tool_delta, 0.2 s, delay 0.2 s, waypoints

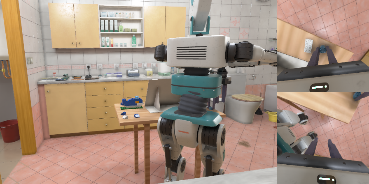R 553 330 1314, 0 100 0, 93 0 37, 46. L 603 457 1602, 0 100 0, 69 0 -72, 30. Base. Camera 475, 0 19 98, 100 1 0

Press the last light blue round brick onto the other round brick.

R500500501500500501500 L500500490500500501470 B500500500
